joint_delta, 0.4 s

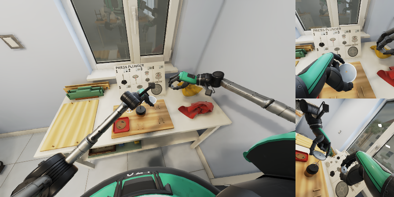R joints 33 66 -43 91 140 -40 -81, 515 -231 1041, 31 49 -82, 43 70 57, 17, tips 14 30 123, 24 62 126, 5 62 125, -11 43 56, -22 42 51. L joints 27 14 -49 104 7 -66 78, 478 -87 984, 10 -56 -82, -98 -18 0, 46, tips 15 -5 124, 15 -88 125, 6 -45 65, -10 -43 57, -22 -41 52. Torso joints 377. Base. Head -9 47. Camera 87 -13 1434, 66 -10 -74, -15 -99 0

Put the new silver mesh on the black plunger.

R498500501500501500498485t501511497i499495499m500494498r500500500l500500500 L524565545466594561443485t500492500i500509500m500500500r500500500l500500500 B500500500
